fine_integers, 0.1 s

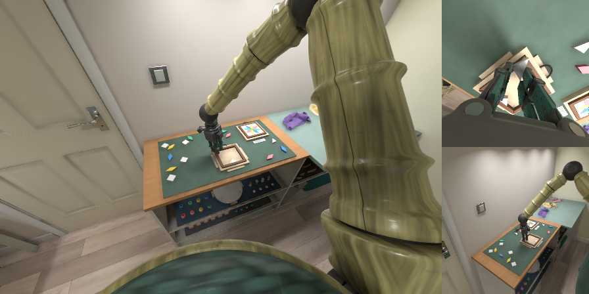R 726 -76 81, 4 -14 -99, 75 -65 13, 22. Base. Camera 133 -13 642, 73 -10 -68, -14 -99 0
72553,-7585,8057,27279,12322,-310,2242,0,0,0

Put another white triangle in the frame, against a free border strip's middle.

71117,-13451,8134,28288,7270,-46,1772,0,0,-1
